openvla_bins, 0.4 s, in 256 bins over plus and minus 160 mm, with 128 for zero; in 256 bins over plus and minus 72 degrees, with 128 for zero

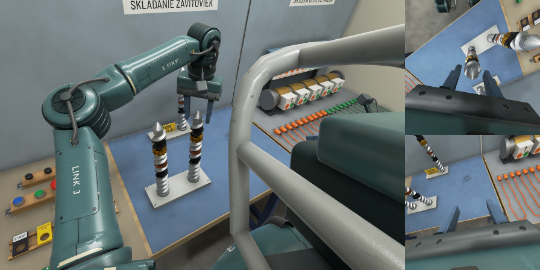R 351 1 656, -42 4 91, 87 -27 42, 62. L -14 -53 617, -8 77 63, -97 -20 12, 50. Base. Camera 651, 7 -76 -64

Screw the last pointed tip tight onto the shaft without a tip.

128 128 128 128 128 128 145 129 119 117 128 127 127 117 128 128 128
